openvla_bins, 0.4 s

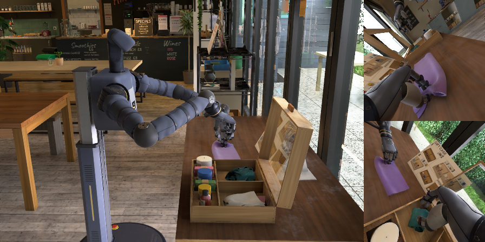R 185 72 1606, 2 95 30, 85 -18 50, 30, tips 15 24 124, 24 69 125, 6 69 125, -10 40 66, -21 39 60. L 232 131 1995, 2 100 0, -2 0 100, 10, tips 15 -27 125, 25 -52 126, 7 -53 127, -10 -40 66, -21 -39 60. Base. Camera 743, -2 -95 -30

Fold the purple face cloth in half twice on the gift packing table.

128 128 128 128 128 128 80 128 128 128 128 128 128 128 128 128 128 128 128 128 128 128 128 126 126 131 128 128 0 129 113 122 126 135 125 128 134 124 128 127 125 129 128 125 128 128 128
